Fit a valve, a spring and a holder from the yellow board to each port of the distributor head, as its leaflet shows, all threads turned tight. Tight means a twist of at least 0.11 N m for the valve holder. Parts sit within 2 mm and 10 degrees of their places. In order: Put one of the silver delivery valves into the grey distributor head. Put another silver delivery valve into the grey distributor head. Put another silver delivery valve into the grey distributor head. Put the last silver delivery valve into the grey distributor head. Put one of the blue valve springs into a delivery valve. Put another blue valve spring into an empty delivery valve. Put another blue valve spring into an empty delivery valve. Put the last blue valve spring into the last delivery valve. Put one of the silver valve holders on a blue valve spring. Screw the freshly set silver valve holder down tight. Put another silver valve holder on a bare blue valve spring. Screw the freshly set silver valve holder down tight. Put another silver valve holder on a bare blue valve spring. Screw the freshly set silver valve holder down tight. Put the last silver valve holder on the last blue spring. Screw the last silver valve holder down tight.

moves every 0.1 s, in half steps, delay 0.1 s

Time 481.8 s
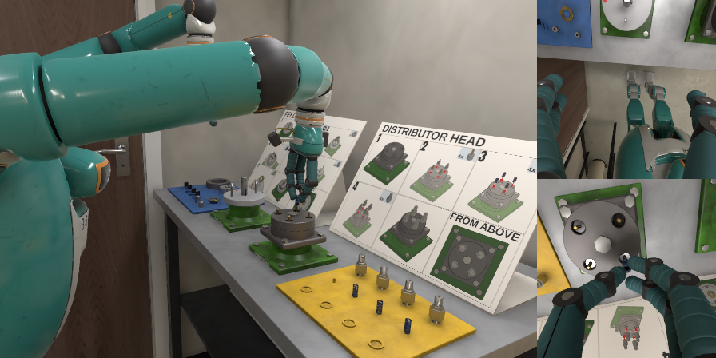C514 R520559452494600506463492593000t500491646i512510648m488506646e497499378 L461522484500600500548501412126t500575645i512426647m488426647e399483519

R498514500t500503499i500493497
R500516500
R500516500
R500512500
hold
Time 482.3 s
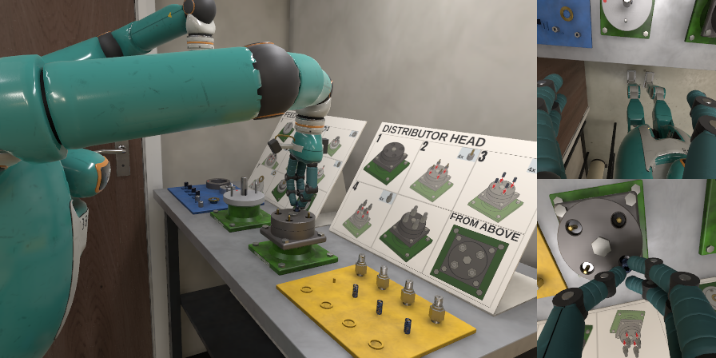C514 R520563452494600506463492593000t500491646i512509648m488506646e498501378 L461522484500600501548501412126t500575645i512426647m488426647e399483519

hold
hold
hold
Rt500502499i500497499
Rt500499500i500499500
Rt500498500i500502500m500502500
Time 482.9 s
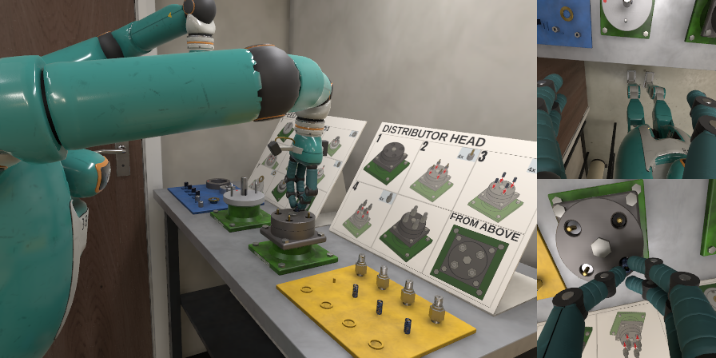C514 R520563452494600506463492593000t500491646i512509648m488506646e498501378 L461522484500600501548501412126t500575645i512426647m488426647e399483519

Rt500497500i500503500m500503500
Rt500496500i500504500m500505500
Rt500494499i500506499m500507500
Ri500504499m500507500
Rm500505501
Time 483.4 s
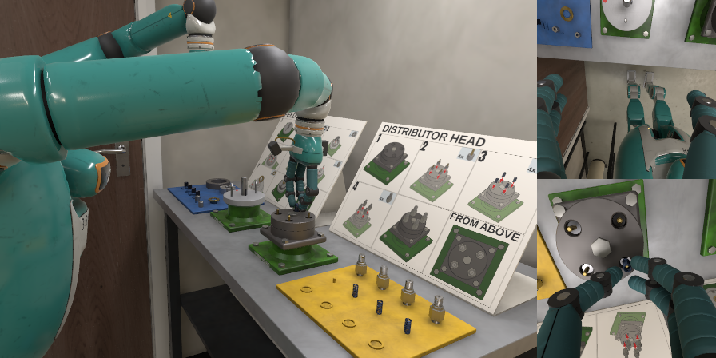C514 R520563452494600506463492593009t500486646i512513648m488510646e498501378 L461522484500600501548501412126t500575645i512426647m488426647e399483519

Rt500499500
hold
R504490491m500501500
R511470472
R521466445
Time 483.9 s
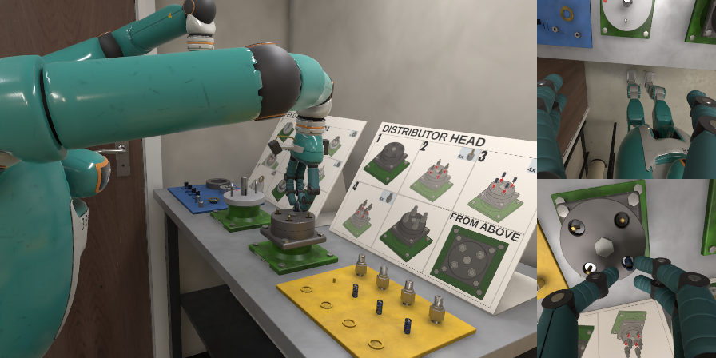C514 R520562450494600506463492593015t500483645i512516647m488515647e498501377 L461522484500600500548501412126t500575645i512426647m488426647e399484519

R532484417499500498500
R540504400497500497500e520490414
R543516397497500497500e516492413
R542522399497500497500
R540532400495500497500
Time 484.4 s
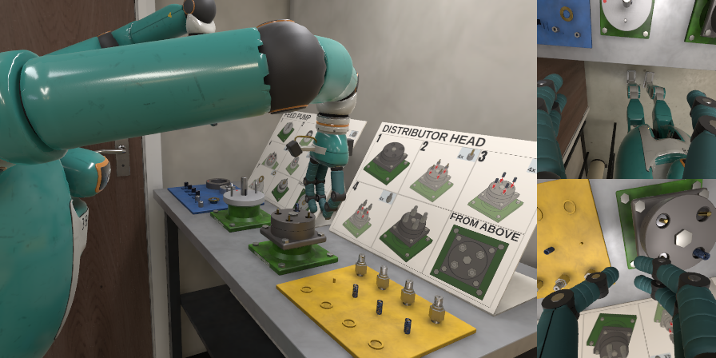C514 R529560427496600504463495593016t500483645i512516647m488516646e503497358 L461522484500600500548501412126t500575645i512426647m488426647e399483519

R539532402495500495500
R539534402495500495500
R535536414e496508439
R525540438e497508458
R515534464499500498500
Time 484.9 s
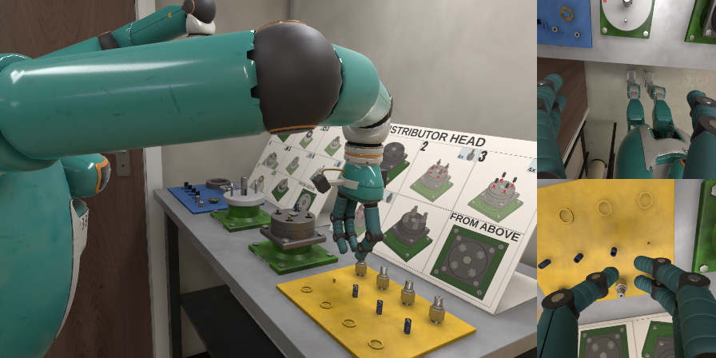C514 R539569402499600501463499593016t500483645i512516647m488516646e503500338 L461521484500600501548501412126t500575645i512426647m488426647e399483519

R506520485
hold
hold
hold
hold
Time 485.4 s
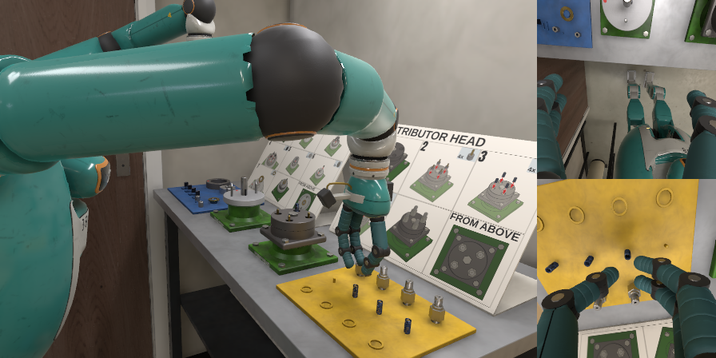C514 R540573399500600500463500593016t500483645i512516647m488516646e503501335 L461521484500600501548501412126t500575645i512426647m488426647e399484519

R501512502
R501522502
R500532502
R500536502
R500532500
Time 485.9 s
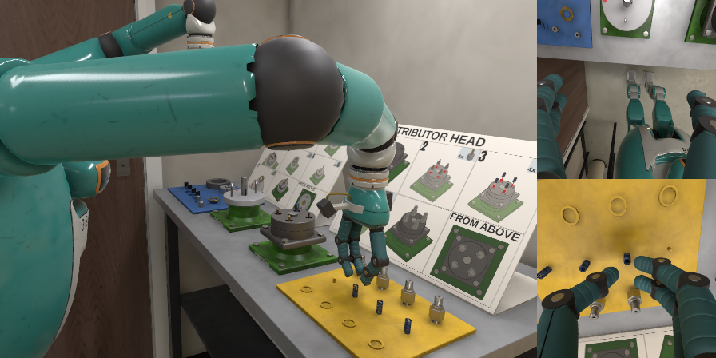C514 R540578399500600500463500593016t500483645i512516647m488516646e504504335 L461522484500600501548501412126t500575645i512426647m488426647e399484519

R500524500
R500512500
hold
hold
R500500500t500504500i500495500m500496500
Rt500505500
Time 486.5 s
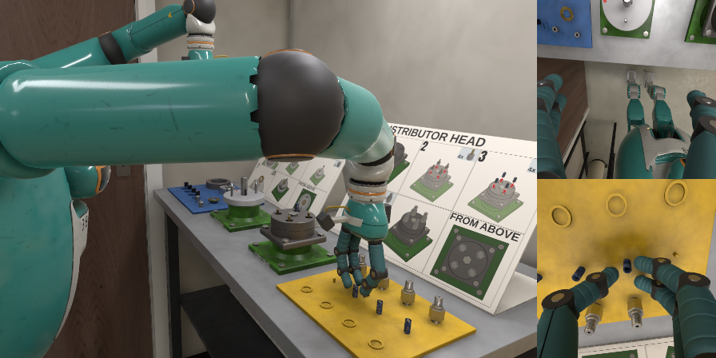C514 R540582399500600500463500593016t500483645i512516647m488516646e504506336 L461521484500600501548501412126t500575645i512426647m488426647e399484519

Ri500494500m500495500
Rt500505500i500494500m500495500
Rt500505500i500494500m500495500
Rt500505500i500494500m500495500
Rt500499500i500499499m500495500
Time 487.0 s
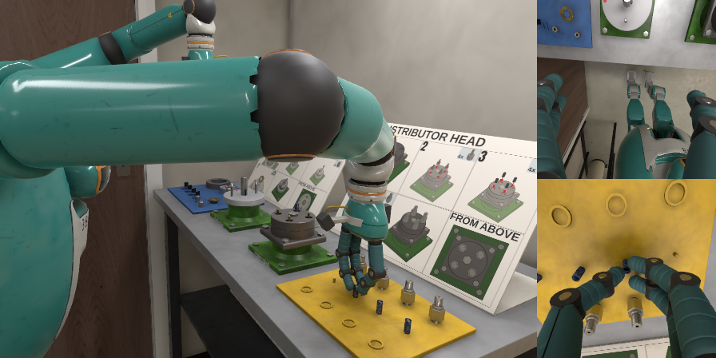C514 R540582399500600500463500593002t500490646i512509648m488509647e504506336 L461521484500600501548501412126t500575645i512426647m488426647e399484519

Rt500502499i500496498m500499500
Rt500504498i500495497m500499499
Rt500506498i500495498
R500498500t500505498
R500494500
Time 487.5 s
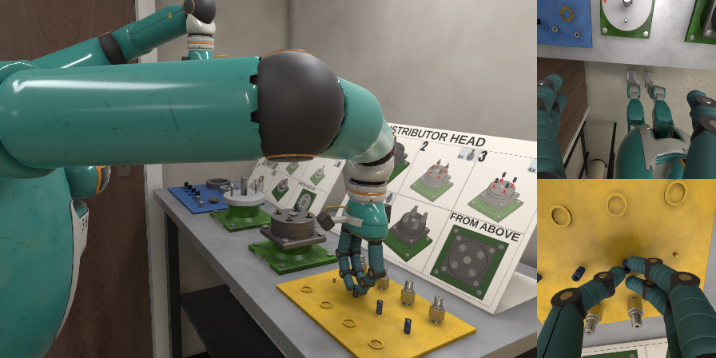C514 R540582399500600500463500593000t500491646i512509647m488506646e504506336 L461522484500600500548501412126t500575645i512426647m488426647e399484519

R500488500
R500484500
R500482500
R500488500
hold
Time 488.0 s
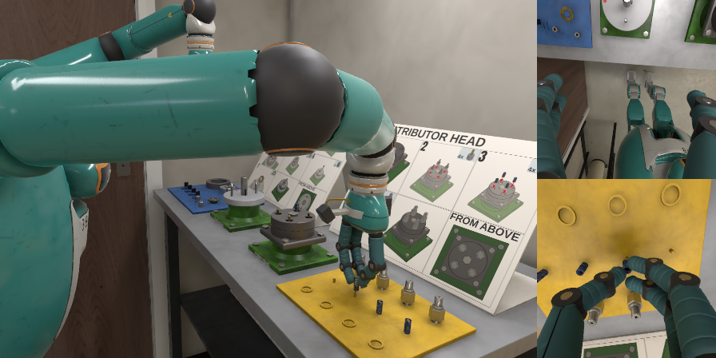C514 R540579399501600500463500593000t500491645i512509647m488506646e504505335 L461521484500600501548501412126t500575645i512426647m488426647e399484519

hold
R499472506
R494446517500500502500
R485432540e497468528
R475436562501500502500e500470545
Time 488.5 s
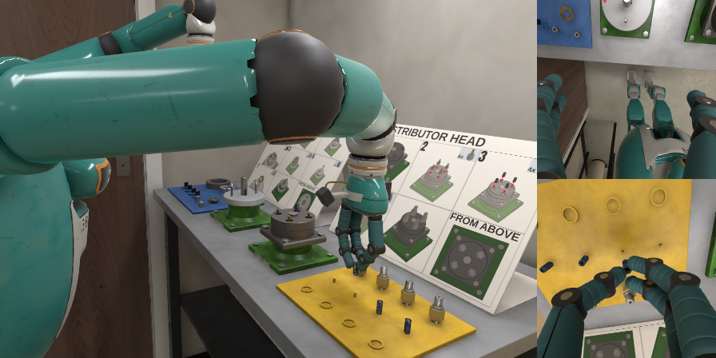C514 R539571401500600500463500593000t500491645i512509647m488506646e504502336 L461521484500600501548501412126t500575645i512426647m488426647e399484519

R472442578501500502500e499474557
R469452581501500504500
R467458587503500503500
R467468589503500503500
R464482590503500505500
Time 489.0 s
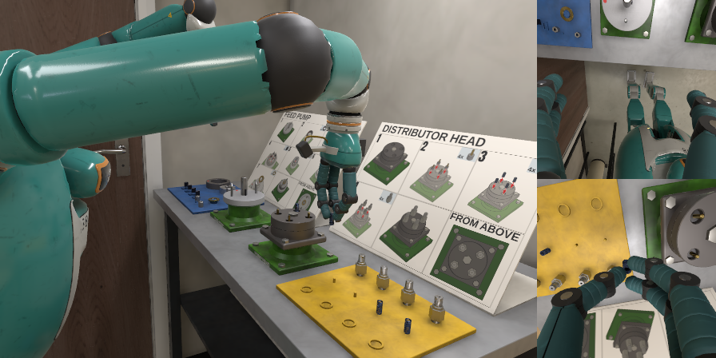C514 R531557423497600503463497593000t500491645i512509647m488506646e503497351 L461521484500600501548501412126t500575645i512426647m488426647e399484519

R467494587e486500577
R475506570503500503500e488504561
R483512547
R491512521
hold
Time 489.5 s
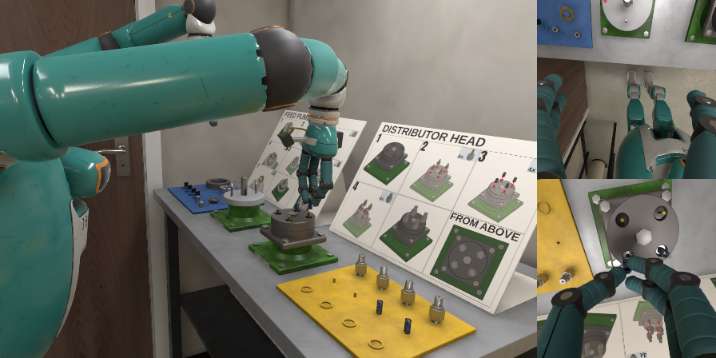C514 R525558441495600504463494593000t500491645i512509647m488506646e500498369 L461522484500600501548501412126t500575645i512426647m488426647e399484519

R500500500
hold
R500502500
R500506500
R500510500500500502500
R500510500
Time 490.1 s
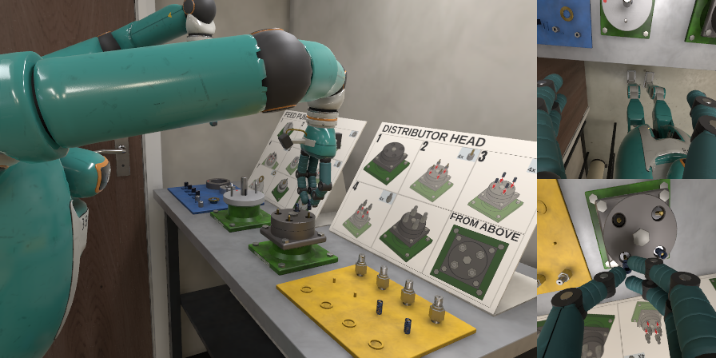C514 R525558441495600505463494593000t500491645i512509647m488506646e500498369 L461522484500600501548501412126t500575645i512426647m488426647e399483519

R500510500
R500512500
R500514500
R500516500
R500516502
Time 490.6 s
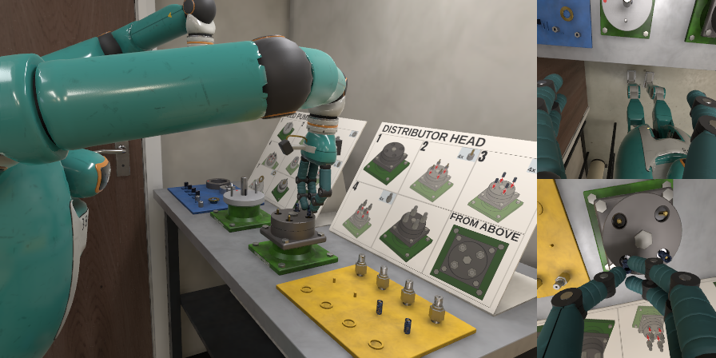C514 R525561441494600504463494593000t500491645i512509647m488506646e501500370 L461522484500600501548501412126t500575645i512426647m488426647e399484519

R500512502
hold
hold
Rt500502500i500496499
Rt500501500i500499500
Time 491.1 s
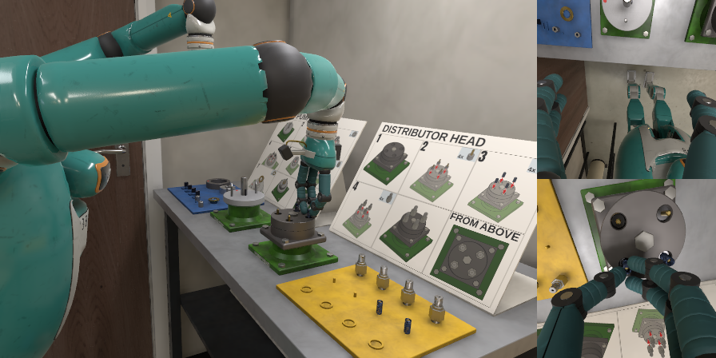C514 R525564442494600504463494593000t500491645i512509647m488506646e501501370 L461521484500600501548501412126t500575645i512426647m488426647e399483519

Rt500499500i500501500m500501500
Rt500498500i500502500m500503500
Rt500496499i500503499m500504500
Rt500495499i500504499m500505500
Rt500494500i500505500m500507501
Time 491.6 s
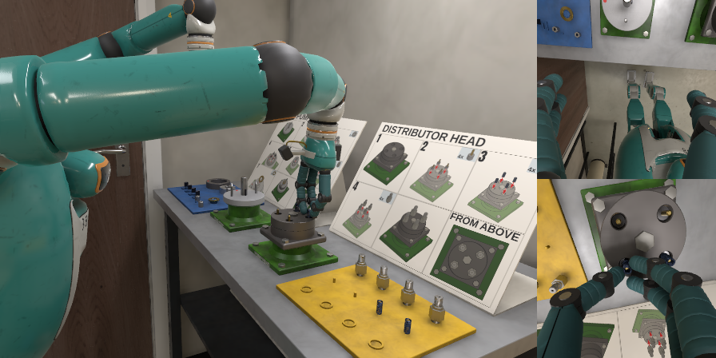C514 R525564442494600504463494593004t500489646i512511648m488508646e501501370 L461522484500600500548501412126t500575645i512426647m488426647e399484519

Ri500504500
Ri500502500
Rt500499500m500503500
R501496496
R505478487m500501500
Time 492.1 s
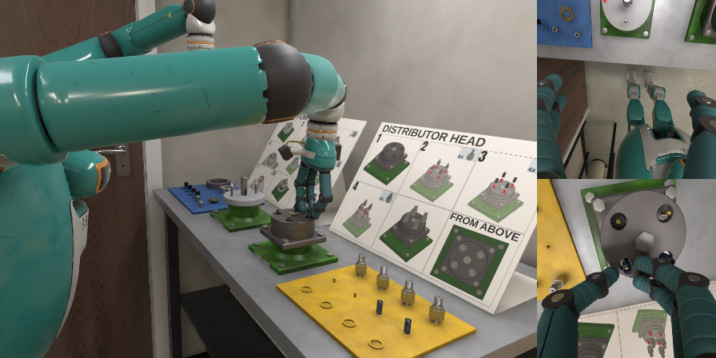C514 R525564442494600504463494593015t500483645i512516647m488514646e501501370 L461521484500600501548501412126t500575645i512426647m488426647e399483519

R513462472
R523470444
R533490419498500500500e510486430
R538506408499500498500e510490422
R538512408499500498500
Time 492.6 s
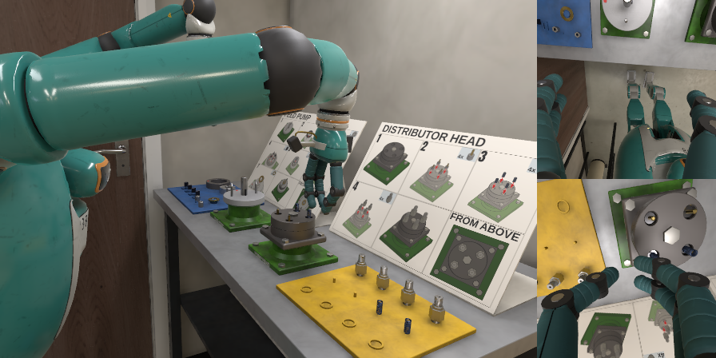C514 R529558430495600504463494593016t500483645i512516647m488515646e503498360 L461522484500600500548501412126t500575645i512426647m488426647e399483519

R536520408497500497500
R537522412497500495500
R537526412497500495500
R537528412497500497500e496504439
R537530412497500497500e493502443
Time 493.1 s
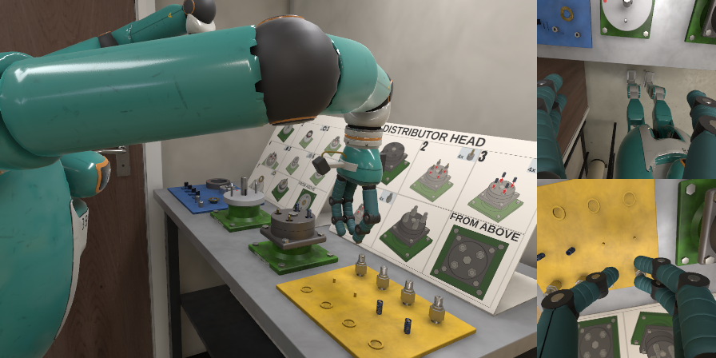C514 R539563406498600502463497593016t500483645i512516647m488515646e503499340 L461522484500600500548501412126t500575645i512426647m488426647e399483519

R534530418
R525532436499500498500
R515534460
R508522481
hold
